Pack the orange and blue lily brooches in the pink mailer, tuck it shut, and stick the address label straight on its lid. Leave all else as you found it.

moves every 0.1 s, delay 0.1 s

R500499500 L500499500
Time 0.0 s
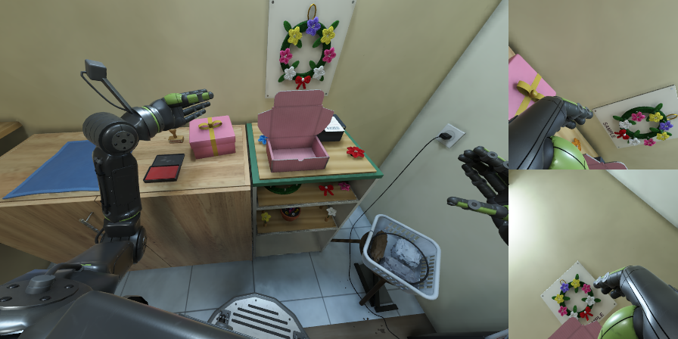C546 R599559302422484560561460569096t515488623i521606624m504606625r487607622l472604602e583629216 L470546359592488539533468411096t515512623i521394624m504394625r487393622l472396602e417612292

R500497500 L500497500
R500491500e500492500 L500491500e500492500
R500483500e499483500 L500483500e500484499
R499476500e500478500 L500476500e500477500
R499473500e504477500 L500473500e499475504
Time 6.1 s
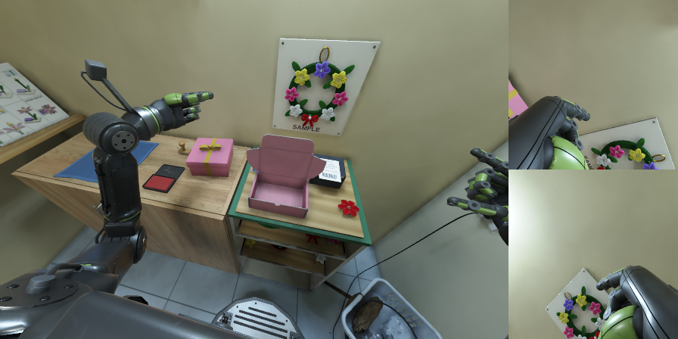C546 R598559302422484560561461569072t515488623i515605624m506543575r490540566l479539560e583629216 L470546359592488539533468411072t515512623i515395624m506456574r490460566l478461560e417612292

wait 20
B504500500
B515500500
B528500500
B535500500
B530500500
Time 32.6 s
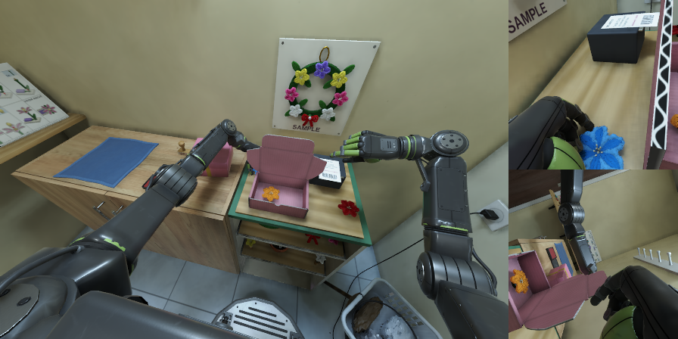C546 R567588348449570550415451481030t515515624i515578626m506543574r490540566l479539560e598600269 L508633378517591463409500458044t515494624i515413626m506457574r490460566l479461560e449586319

hold
Lt500493501i500504500
Lt500487501i500510500
Li500511500
Li500511500
Lt499492499i500512499
Lt499500499i500503499
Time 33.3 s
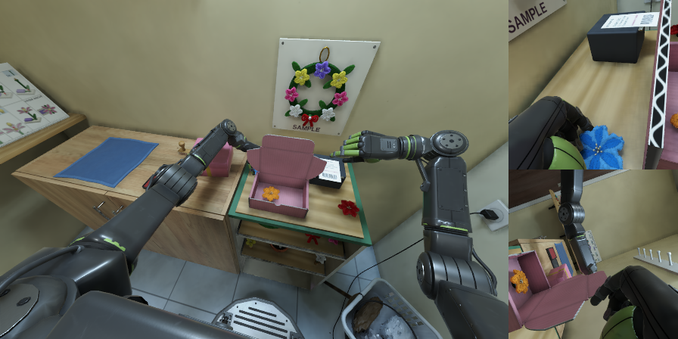C546 R567588348449570550415451481030t515515624i515578626m506543574r490540566l479539560e598600269 L508633378516591463409500458032t516486625i515423626m506457574r490460566l479461560e449586319

Lt499495499i500506499m500500498r500500498l500499498
Lt500490499i501509499m500500497r500500497l501500497
L499498499i501508499m500500497l501499497
L499491500t500486498i501511498m500500497r500500497l501499497
L499482501i501511498m500500497r500500497
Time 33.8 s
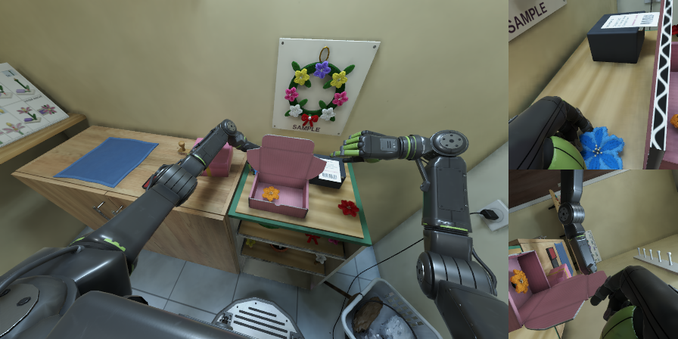C546 R567588348449570550415451481030t515515624i515578626m506543574r490540566l479539560e598600269 L508633378517591463409500458029t516485624i515426625m506456571r490460563l479461557e449586319

L497474501500497499500i501511498m500500497l500500498
L495470502500493499500m500500497r500500497l500500498
L491465503500489499500e478497500
L488460504499485499500m500500497r500499497l500499498
L485455503499482499500
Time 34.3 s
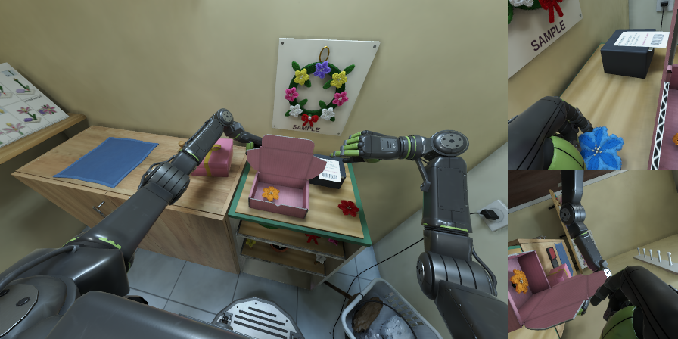C546 R567588348449570550415451481030t515515624i515578626m506543574r490540566l479539560e598600269 L507620379521591465413500450025t516482624i515428625m506456567r490460559l479460554e442585319

L484454501499481499500m500500497r500499498l500499498
L483455497499481499500
L482457492499481499500
L483463483499481499500t501491499m500499499r499499499l500499499
L485470474499482499500
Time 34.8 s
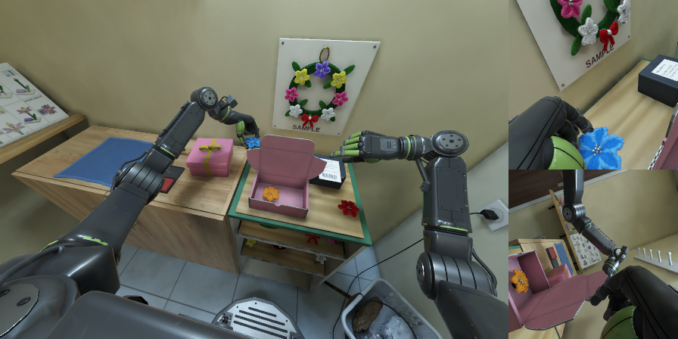C546 R567588348449570550415451481030t515515624i515578626m506543574r490540566l479539560e598601269 L498596380533591473436501423024t516482624i516428625m506456564r490459557l478459552e427583317

L489479466500482499500t501490499i501511499
L494487460500481499500
L501495457500481499500
L508503456500482499500
L518512459500482500500
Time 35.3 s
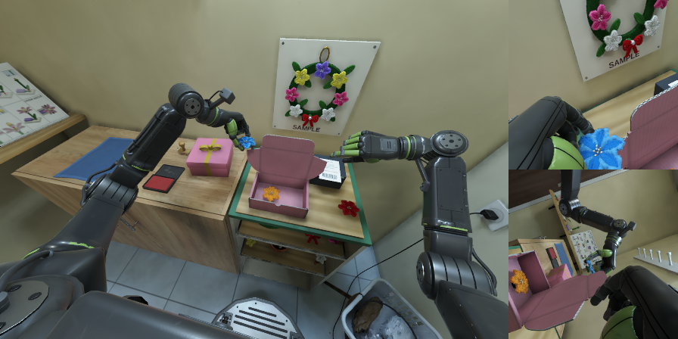C546 R567588348449570550415451481030t515515624i515578626m506543574r490540566l479539560e598600269 L494587363541590488467502406025t516482624i516430625m506455563r490458556l478458551e413587310

L527518464499481501500
L535523472499482501500
L541528479499482501500t502489499r500499499
L543529485499483501500
L544529489499484501500t501491499i500507498
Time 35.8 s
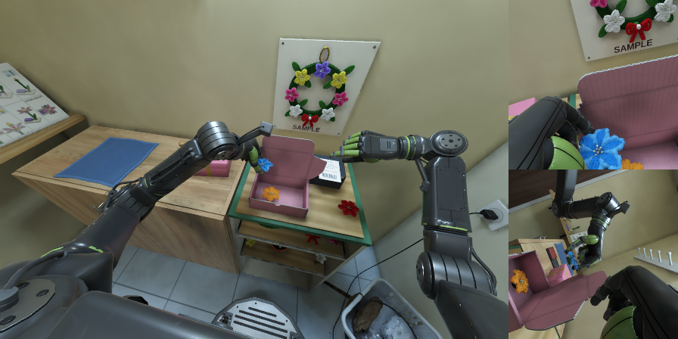C546 R567588348449570550415451481030t515515624i515578626m506543574r490540566l479539560e598600269 L509598346543590502501502400024t516482624i516430625m506455563r490458556l478458551e424596310

L543529492499485501500t501495499i500504499e549512502
L539527494500487501500t500496499i500503499m500500502r500500502l501501501
L530521496500490501500t500496500l501501502
L522515497499492501500m500500503r500501503
L511507499t500496500l500501502
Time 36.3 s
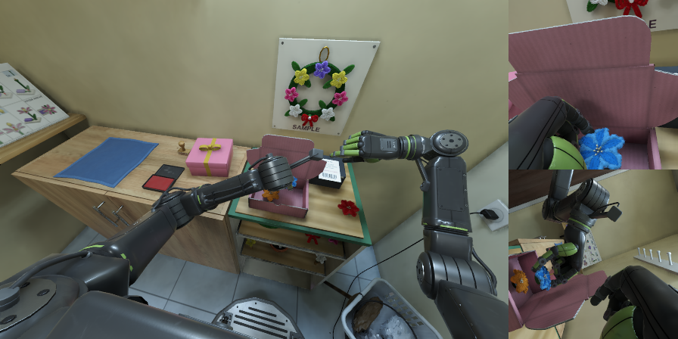C546 R567588348449570550415451481030t515515624i515578626m506543574r490540566l479539560e598600269 L530612343540591511526500403024t517482624i515429625m506456564r490457557l478459552e448602310

hold
hold
hold
hold
L498508500
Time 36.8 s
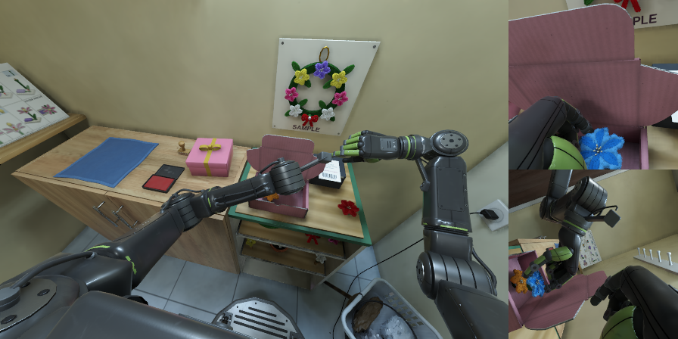C546 R567588348449570550415451481030t515515624i515578626m506543574r490540566l479539560e598600269 L533614343539591512530500404025t516482624i515429625m506455566r490458559l478460554e452603309

L498519501
L497526502
L498527502501500500500e491508493
L498525500e493507494
L498519499e495506495
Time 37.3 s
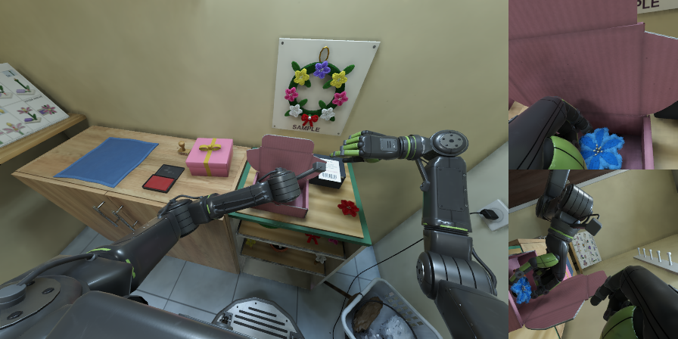C546 R567588348449570550415451481030t515515624i515578626m506543574r490540566l479539560e598600269 L533624343539591512529500404025t516482624i515429625m506455566r490458559l478460554e449606306

L499514499
L499509500
L499505499
L499501499
Lt499494499i501505499
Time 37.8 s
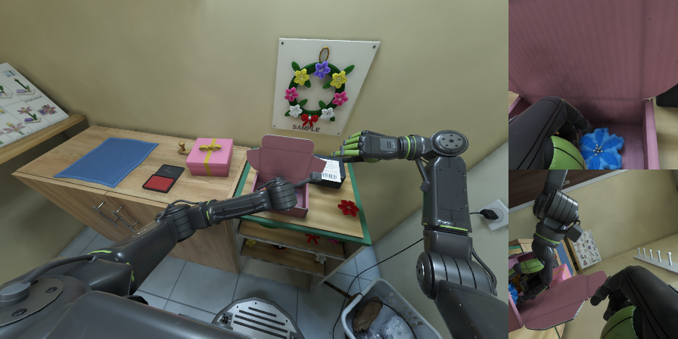C546 R567588348449570550415451481030t515515624i515578626m506543574r490540566l479539560e598600269 L533631344539591512529500404025t517482624i515429625m506455566r490458559l478460554e447609304

Lt499493499i501507499l501500499
Lt499494499i501505499m500500499r500500499
Lt500499500i500502500m500500499l500499500
Lt500502500i500499500m500500501r500500501l500500501
Lt500504500i500497500m500500501r500500501
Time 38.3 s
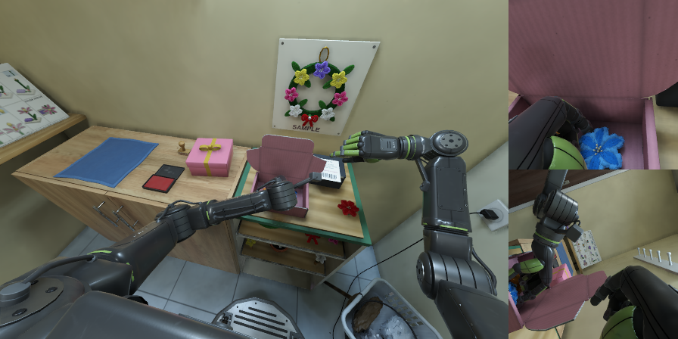C546 R567588348449570550415451481030t515515624i515578626m506543574r490540566l479539560e598600269 L533632344539591512529500404025t517482624i515429625m506455566r490458558l479459553e447609304

Lt500506500i500495500
Lt498509500i499489500m500501503r500500502l500501502
Lt497509500i499488500m500501505r500502503l500501504
Lt497508500i500489500m500500506r500502504
Lt496507500i500494500m500500505l501501503
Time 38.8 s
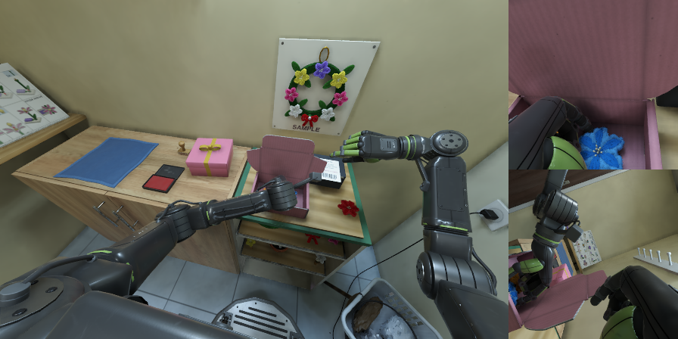C546 R567588348449570550415451481030t515515624i515578626m506543574r490540566l479539560e598600269 L533632344539591512529500404035t517488624i515419625m506456569r490459561l478460556e447609304

Li500501500r500500502l501500502
Lt496504500i500504500r500500502
hold
L499498499t498497500r500499502
L499491499t500491500i501506500m500500499r500499500l500500499
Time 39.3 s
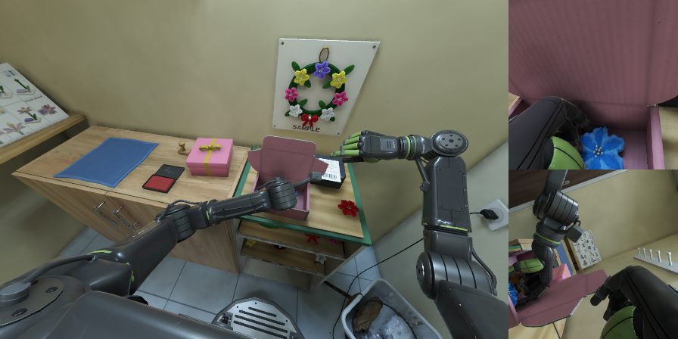C546 R567588348449570550415451481030t515515624i515578626m506543574r490540566l479539560e598600269 L533631344539591512529500404042t516494624i515416625m506456574r490460565l479461559e447609305

L499480499t501486500i501510500m500500497r500500497l500500497
L500467499t501486499i501511499r500500497
L499459498499502501500t500502500i499496500m500500501r500500501l500500501e508483514
L495463495497508506500m500500503r500500502l500500502
L491473493495515512500i499491501
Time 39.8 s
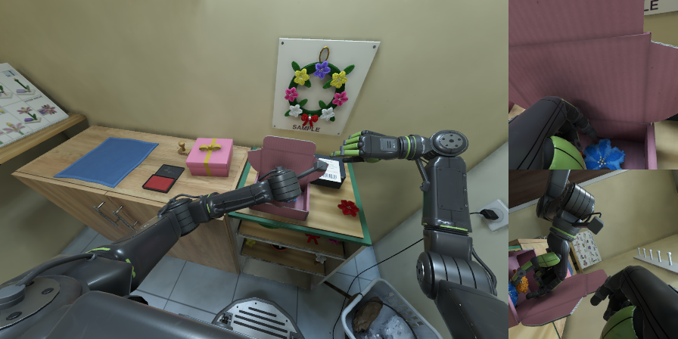C546 R567588348448570550415451481030t515515624i515578626m506543574r490540566l479539560e598600269 L532619343538592511528500404024t515480624i516427625m506456572r490460563l479461557e450604308

L487483493493519514500r500500501l500500501
L484489494492521513500
L482494495492522512500
L481497496492522510500
L481498496492523508500
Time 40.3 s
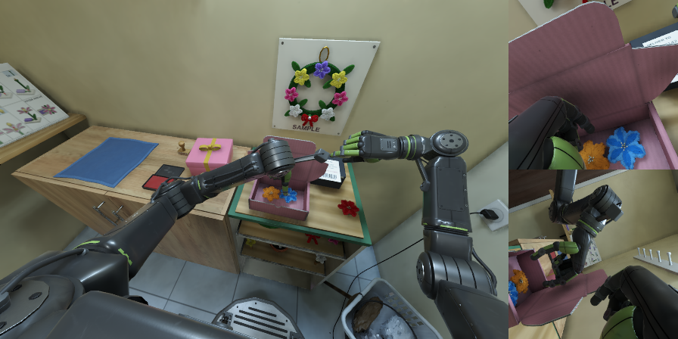C546 R567588348448570550415451481030t515515624i515578626m506543574r490540566l479539560e598600269 L525611339516598491495491401036t515488624i515417626m506456574r490460566l478461559e446595314

L480497497492524506500
L480497497493525504500
L480497498494525502500e476492501
L480496499495526499500
L480495500496526497500
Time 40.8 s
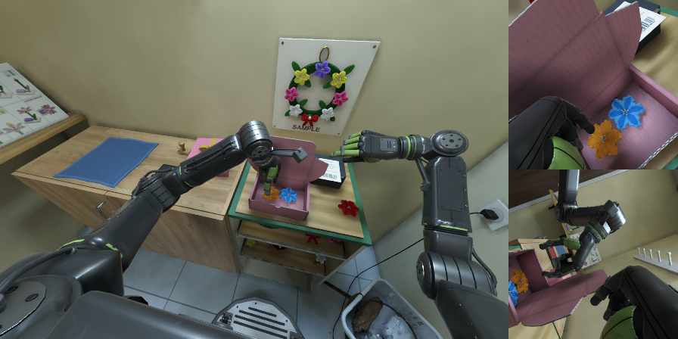C546 R567588348448570550415451481030t515515624i515578626m506543574r490540566l479539560e598600269 L514611337497597475454477414036t515488624i515417626m506456574r490460566l478461559e436591316

L481495500498526496500
L482494501499525494500
L483493502501525492500
L483492503502524491500
L484491505504524490500
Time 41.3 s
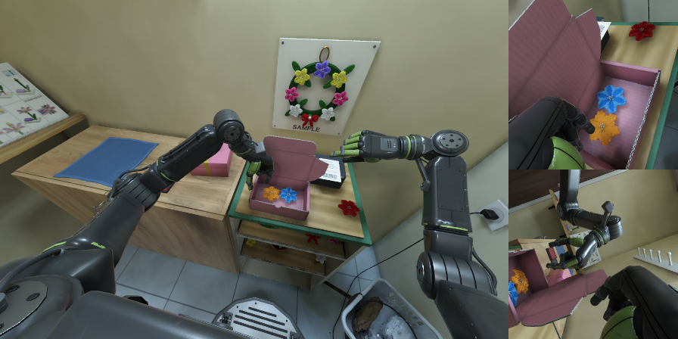C546 R567588348449570550415451481030t515515624i515578626m506543574r490540566l479539560e598600269 L504608338494596474418480446036t515488624i515417626m506456574r490460566l478461559e424589313

L486491507505523489500
L487491509507522488500
L488490511508521487500
L489489513509520486500
L489490514510519485500
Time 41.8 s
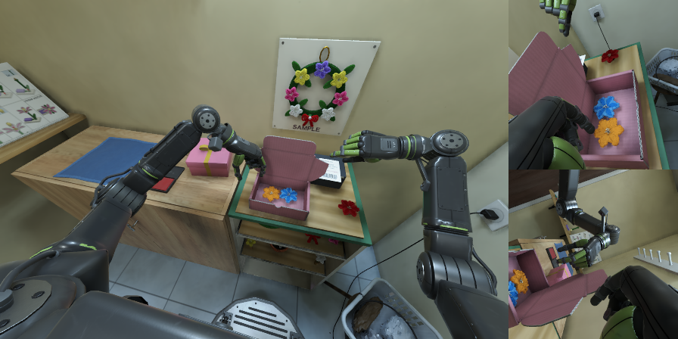C546 R567588348449570550415451481030t515515624i515578626m506543574r490540566l479539560e598600269 L498603343506599485401503485036t515488624i515417626m506456574r490460566l478461559e417590310

L490489515512518484500
L490488516513517484500
L490488517514515484500
L490487518515514483500
L490487518516512483500
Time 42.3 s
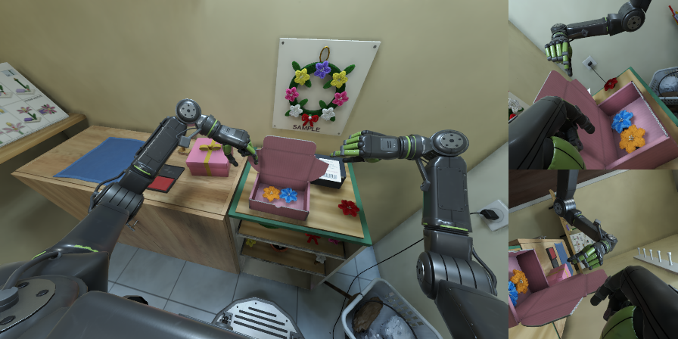C546 R567588348449570550415451481030t515515624i515578626m506543574r490540566l479539560e598600269 L494598352529596498406529517036t515488624i515417626m506456574r490460566l478461559e416592308

L490487518517511483500
L489487517517509484500
L489486516516507485500
L492488513514504488500
L495491509510502491500
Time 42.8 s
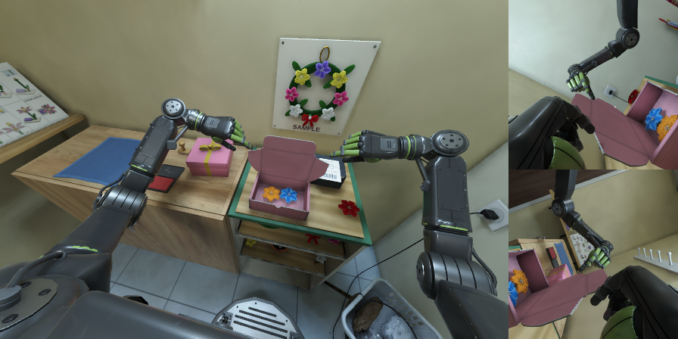C546 R567588348449570550415451481030t515515624i515578626m506543574r490540566l479539560e598600269 L489590364561577517426548548036t515488624i515417626m506456574r490460566l478461559e418594308

L497495504505501495500
hold
hold
hold
L500499499
L501499499501501500500t500496500i500504500
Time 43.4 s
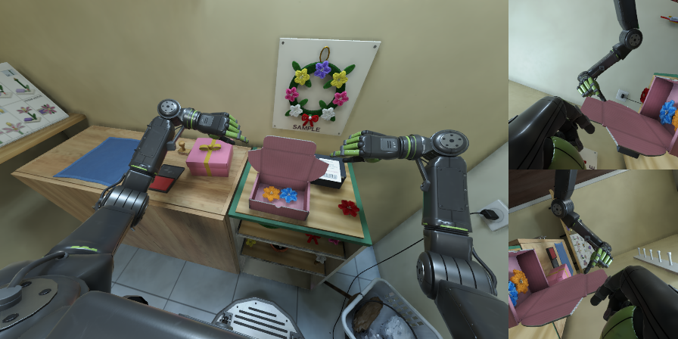C546 R567588348449570550415451481030t515515624i515578626m506543574r490540566l479539560e598600269 L488588367568570523432549554036t515488624i515417626m506456574r490460566l478461559e419594308

R497501499500496500500 L504502499501504500500t500494500m500500499l501500500
R493504500500492500500 L507504498500508500500t500497500m499500500
R489506501500488500500 L511507497500512501500t500496500i500503500m500500499
R486508502500485500500 L515509496500515501500t500501500i500501500m500500501
R484509502500485500500 L517511495500516500500
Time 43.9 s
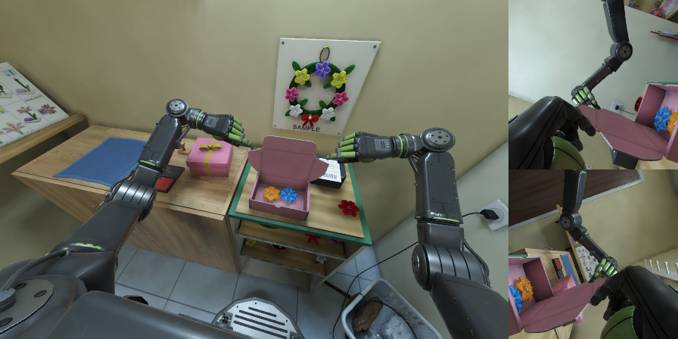C546 R564590348442570542418451470030t515515624i515578626m506543574r490540566l479539560e597598273 L491591366570570513440549563029t515483624i515422626m506456574r490460566l479461559e423592311

R482511502500487500500e491488514 L518511494500514500500
R482512502500493500500e495494508 L519512494500510500500
R483511502499498500500e496499503 L518512494500505501500
R488507502496502500500 L514510495497500502500
R493502501492505500500 L510506497494496503500
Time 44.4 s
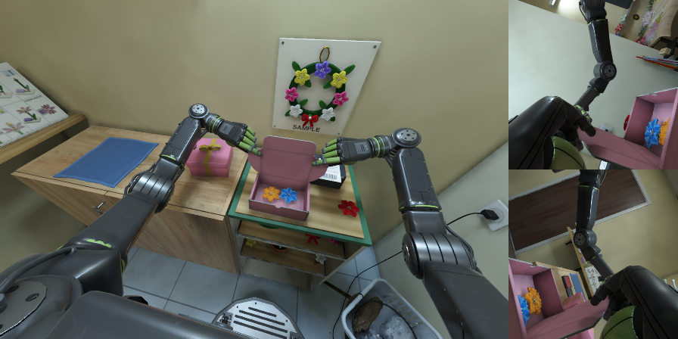C546 R555596349436570533424450458030t515515624i515578626m506543574r490540566l479539560e592595278 L500597363572570499453549573031t515485624i515422626m506456575r490460566l479461559e434590316

R497500500489508500500 L505502498491493505500
R498499500488509500500 L503499499489491506500
R499499500487509500500 L501498499489491506500
R499498500488509500500 L501499499489491505500
R499499498489510501500 L500499498490490504500
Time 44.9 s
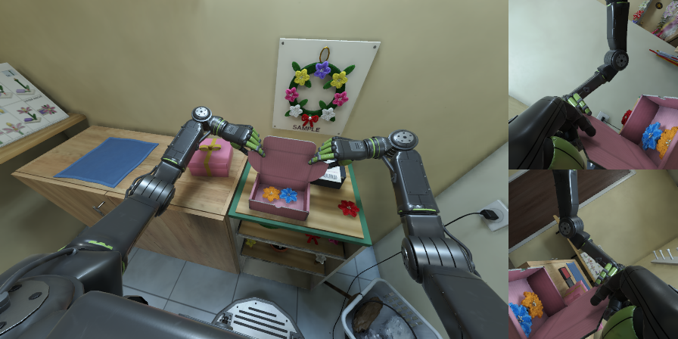C546 R553598350440576526420444479030t515515624i515578626m506543574r490540566l479539560e592597277 L503599362565576496440555558031t515485624i515422626m506456575r490460566l479461559e434592315

R499499496491511502500 L500499497490489503500
R499499495493513502500 L500498495492488502500e485510491
R498499495494514502500 L500499495493486501500
R498499495495514502500 L500500494494485500500
R497499495496515502500 L500500494496485500500t501499500
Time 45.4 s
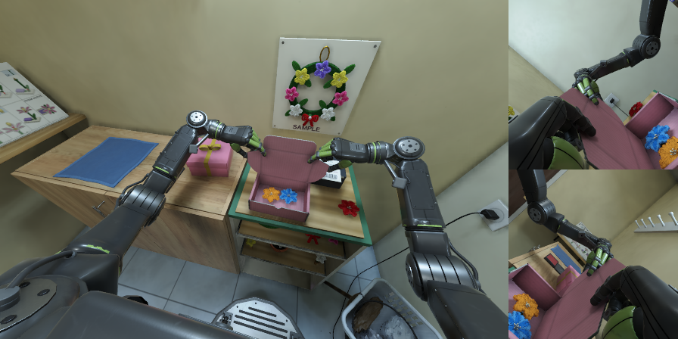C546 R552597349444578526420441506031t514515624i515578626m506543574r490540566l479539560e594602270 L503599361562579496427559534031t514485624i515422626m506456575r490460566l479461559e428596310

R496499495497515501500 L501500494497485500500t502499500
R496499495498515500500 L502499494498485500500i500499499
R496499495499515501500t502502500i499500499 L502499493499485500500t503498500
R495500495500515502500 L503499493499484499500t503497501
R494500496501516502500t503504500 L504500493499484498500i499499500m500500499
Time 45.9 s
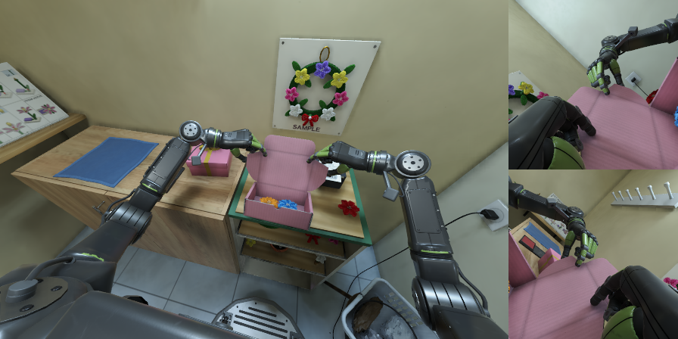C546 R551597347451579537426440531033t514513624i516578625m506543574r490540566l479539560e596610260 L504599359560579509420560509033t513487624i516422625m506456575r490460566l479461559e419603302

R493500496501516501500t502503500i499499500 L504500493500485498500t502495500i500503500
R493500496502515502500t502509500i501494500m500500499r500500499l500501499 L505500493501485497500t502490499i500507500m500500497r500500498l500500499
R492500496503515503500t502515499i502487499m500500497r500500497l500500497 L506501493501485497500t502486498i501511499m500500497r500500497l500500497
R491501497503515503500t502518498i502484498 L507502493502485496500i501509499m500500497
R491501498504514503500t502512498i500493499m500500497r500500497l501500497 L508502493503485495500t502502501i500494501m500500502r500500502l500500502
